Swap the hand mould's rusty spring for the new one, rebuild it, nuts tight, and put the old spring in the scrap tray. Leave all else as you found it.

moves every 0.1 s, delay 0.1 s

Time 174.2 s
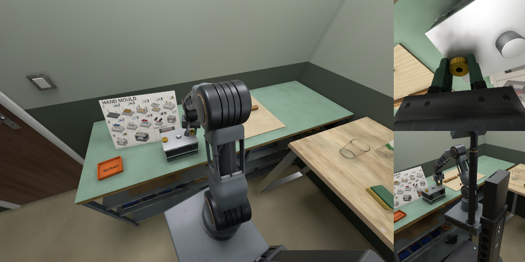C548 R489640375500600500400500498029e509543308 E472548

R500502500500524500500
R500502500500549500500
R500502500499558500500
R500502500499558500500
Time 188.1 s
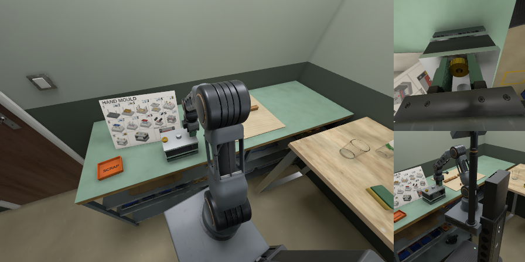C548 R489641375500600500527500404029e509543308 E472548

R500500501499558500500
R500500501499558500500
R500499500499558500500
R500499500499550500510
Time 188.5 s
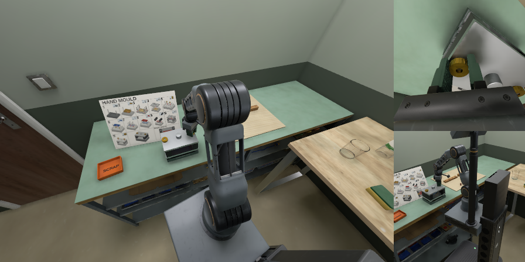C548 R489641375500600500443500418029e509543308 E472548

R500499500499509500500
R500499500499465500500
R500499500499446500500
R500500500500442500500
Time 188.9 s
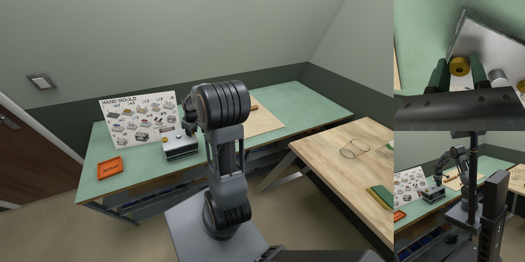C548 R489641375500600500448500415039e509543308 E472548

R500501500500442501500
R500501500500442501500
R501500500500442500500
R501500500500442500500
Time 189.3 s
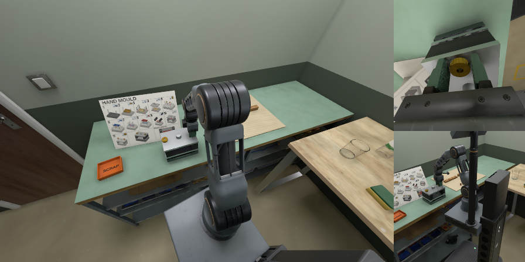C548 R489641375500600500523500403039e509543308 E472548

R500500500500443500500
R500500500500442500500
R500500500500443500500
R500500500500442501500
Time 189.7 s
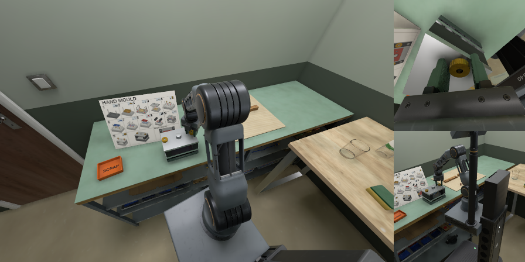C548 R489641375500600500594500467039e509543308 E472548

R500500500500442501500
R500500500500442500500
R500500500500443500500
R500500500500443500500
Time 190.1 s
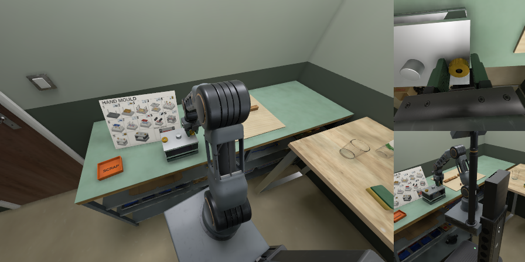C548 R489641375500600500585500552039e509543308 E472548

R500500500500442500500
R500499500500442501500
R500500500500443501500
R500500500501443500500
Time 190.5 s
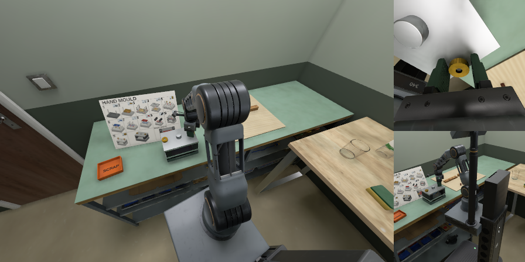C548 R489641375500600499513501599039e509543308 E472548

R500500500501443500500
R500500500500443500500
R500500500500442500500
R500500500500442501481
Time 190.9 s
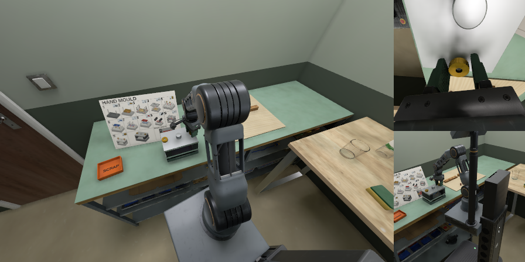C548 R489641375500600500432500573039e509543308 E472548

R500500500500442501500
R500500500500447500500
R500500500500467500500
R500500500500489500500
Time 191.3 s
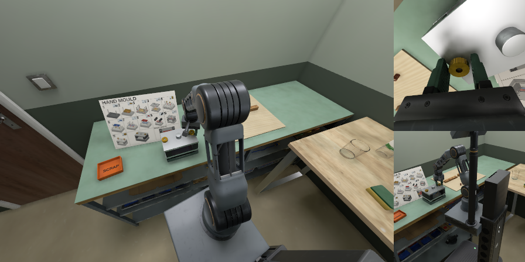C548 R489641375500600500400500501037e509543308 E472548

hold
hold
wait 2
R500500500500525500500
R500500500500549500500
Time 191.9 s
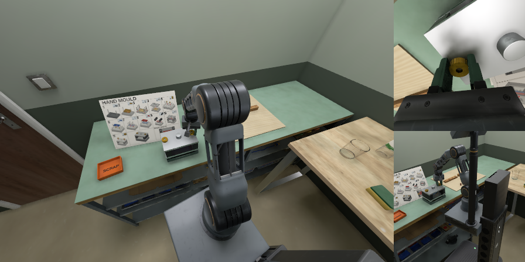C548 R489641375500600500400500497029e509543308 E472548

R500500500500556500500
R500500500500558499500
R500500500500558499500
R500500500499557499500
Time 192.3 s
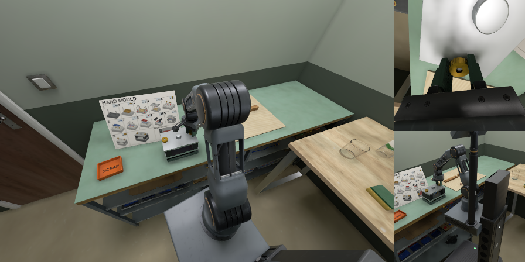C548 R489641375500600500429500571029e509543308 E472548

R500500500499558499500
R500500500499558499500
R499500500499558499500
R499500501499558499500
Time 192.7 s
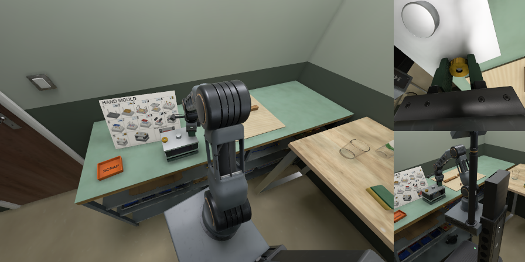C548 R489641375500600501510499599029e509543308 E472548

R499500501499558500500
R500500501499557500500
R500500501499558500500
R500500501499558500500
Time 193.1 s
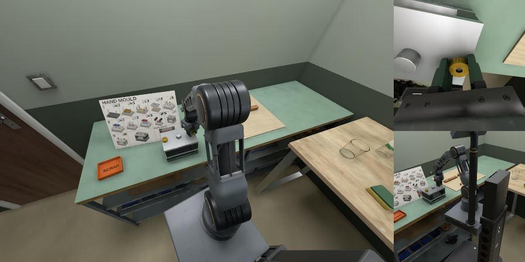C548 R489641375500600501583500555029e509543308 E472548

R500500501499558500500
R500500501499558500500
R500500501499557500500
R500500501499557500500
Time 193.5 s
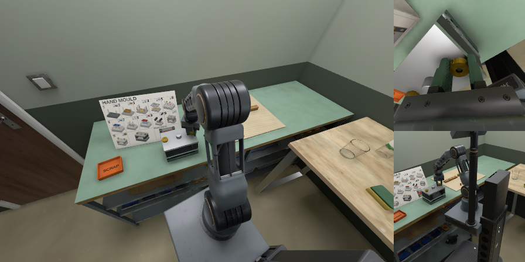C548 R489642375500600500595500470029e509543308 E472548

R500500501499557500500
R500500501499557500500
R500500501499558500500
R500500501499558500500
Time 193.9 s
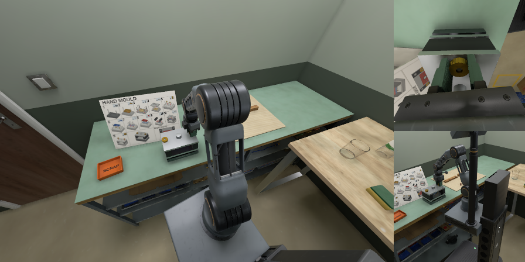C548 R489642375500600500538500407029e509543308 E472548

R501499501499558499500
R501499500499557499500
R501499500499558500500
R500499500499550500510
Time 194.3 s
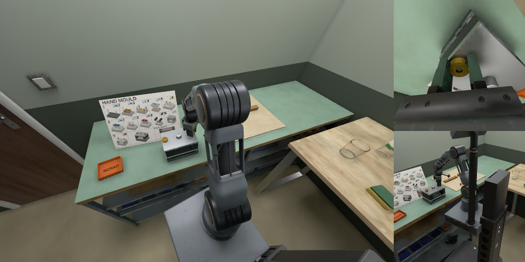C548 R489642375500600500452500412029e509543308 E472548

R500499500499508500500
R500499500499465500500
R500499500500446500500
R501499500500442500500
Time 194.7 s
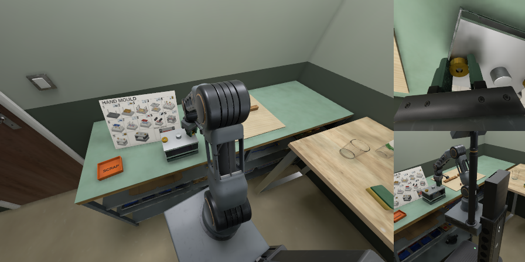C548 R489642375500600500439500421029e509543308 E472548

R501499500499442500500
R501500500500442500500
R500500500500443501500
R500500500500443500500
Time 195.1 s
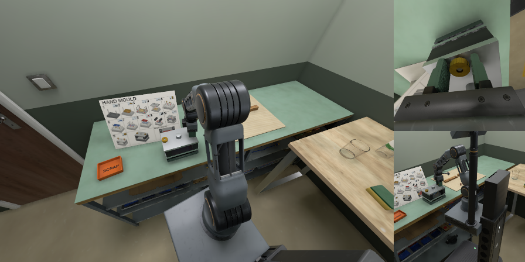C548 R489642375500600500524500403039e509543308 E472548

R500500500500442500500
R500500500500443500500
R500500500500443500500
R500500500500442501500
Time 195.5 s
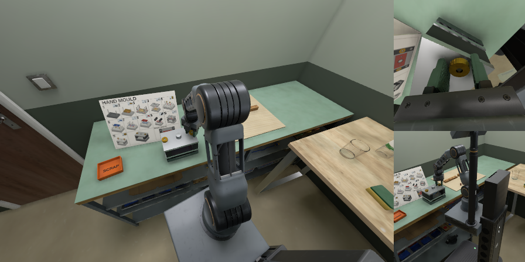C548 R489641375500600500590500456039e509543308 E472548

R500500500500442501500
R500500500500443500500
R500500500500442500500
R500500500500442500500
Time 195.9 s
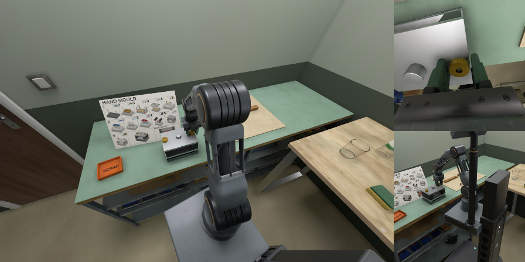C548 R489641375500600500591500542039e509543308 E472548

R500500500500442500500
R500500500500443500500
R500500500500442501500
R500500500500442501500
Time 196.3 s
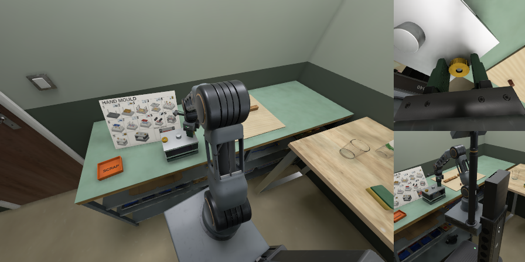C548 R489641375500600500525500597039e509543308 E472548

R500500500501442500500
R500500500501443500500
R500500500500443500500
R500500500500443500481
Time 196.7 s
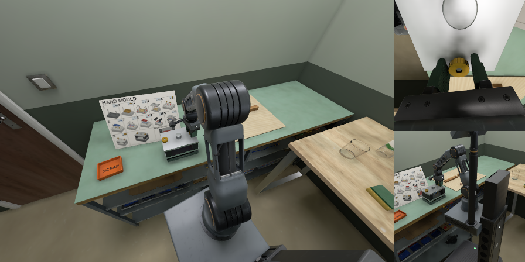C548 R489642375500600500441500580039e509543308 E472548

R500500500500442501500
R500500500500446501500
R500500500500467500500
R500500500500489500500
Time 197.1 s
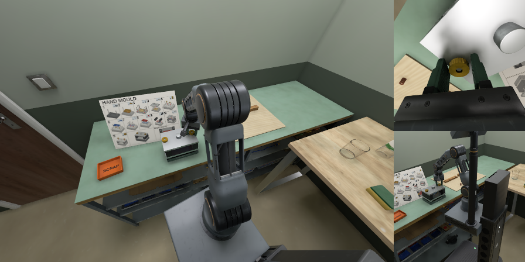C548 R489642375500600500400500507036e509543308 E472548

hold
R500500500500500500500
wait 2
R500500500500525500500
R500500500500549500500
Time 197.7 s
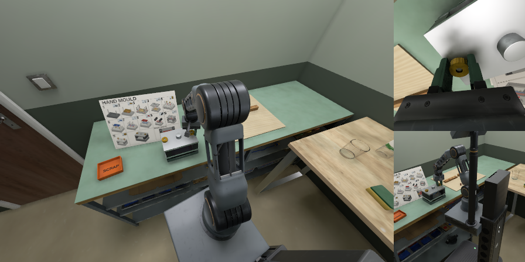C548 R489642375500600500400500497029e509543308 E472548

R500500500500557500500
R500500500500558499500
R500500500500558499500
R500500500499558499500
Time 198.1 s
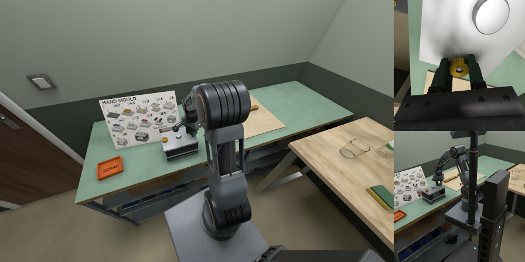C548 R489642375500600500422500562029e509543308 E472548

R500500500499558499500
R500500500499558499500
R500500500499558499500
R500500501499558500500
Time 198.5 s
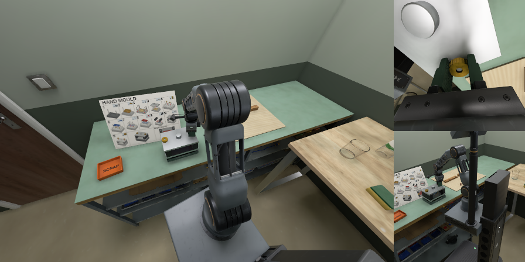C548 R489642375500600501499499600029e509543308 E472548

R500499501499558500500
R500499501499558500500
R500499501499558500500
R500499501499557500500
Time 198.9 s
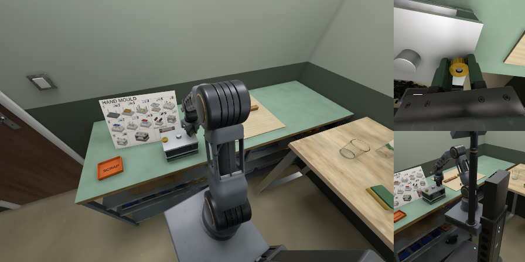C548 R489642375500600501584500554029e509543308 E472548

R500499501499558500500
R500499501499558500500
R500499501499558500500
R500499501500558500500
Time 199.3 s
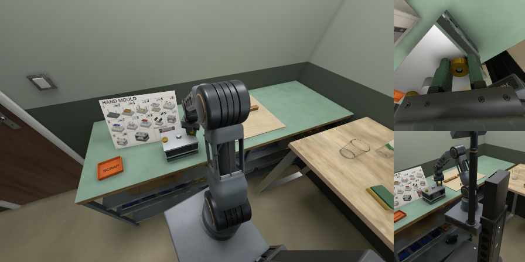C548 R489642375500600500595500469029e509543308 E472548

R500499501500558500500
R500499501499558500500
R500499501499558500500
R500499501499554499500
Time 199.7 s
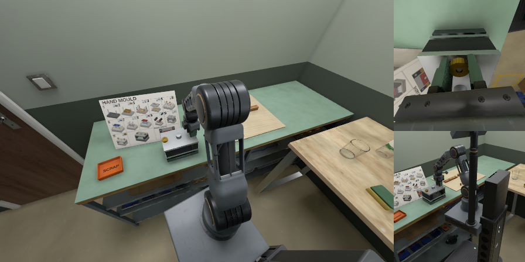C548 R489642375500600500537500407029e509543308 E472548

R500499501499534499500
R500499501500514500500
hold
hold
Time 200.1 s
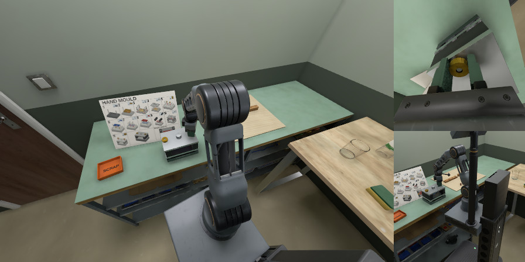C548 R489642375500600500488500401029e509543308 E472548

R500499501500503500517
hold
hold
hold
hold
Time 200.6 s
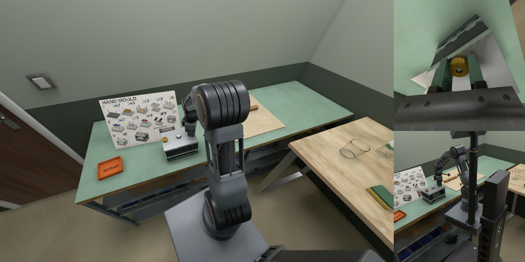C548 R489642375500600500487500401034e509543308 E472548

hold
R500499499
R500494499
R500487500
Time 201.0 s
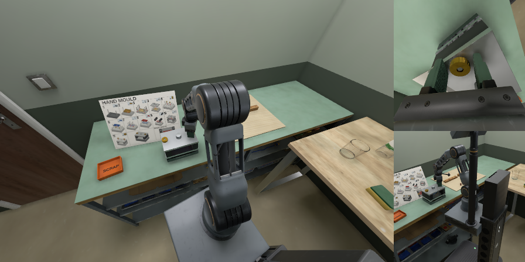C548 R489641375500600500485500401046e509543308 E472548

R501480500
R502477501500499500500
R511484504500494500500
R522494507500488500488
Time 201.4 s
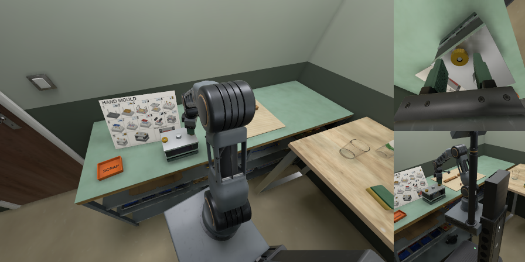C548 R489634375500600500486500401046e510541304 E472548

R534504511500481500500
R542510513500476500500
R548514515500473500500
R551516516500471500500
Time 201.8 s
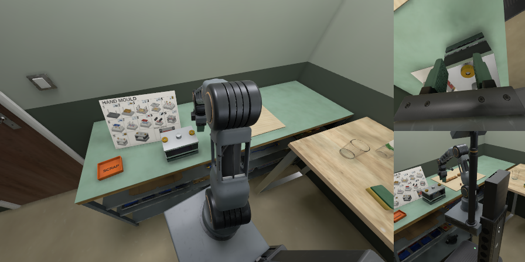C548 R504634379500600500513500401042e514542307 E472548

R552518516500470500500
R552519516501470500500
R552520516501471500500
R552521516501471499500
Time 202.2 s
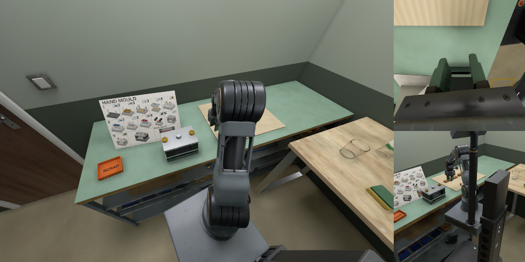C548 R526642386499600500555500416034e522546315 E472548

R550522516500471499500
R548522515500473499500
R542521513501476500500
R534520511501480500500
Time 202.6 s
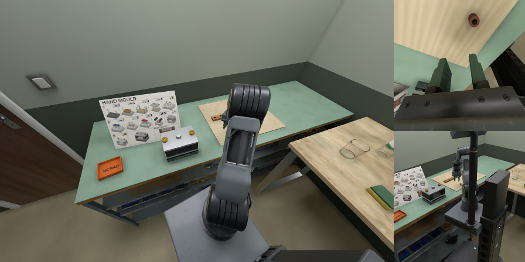C548 R549651393500600499585500447034e531554325 E472548

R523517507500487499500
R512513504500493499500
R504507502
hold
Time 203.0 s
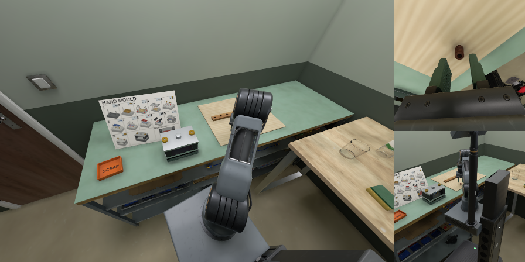C548 R560659396500600499594500467034e537561330 E472548

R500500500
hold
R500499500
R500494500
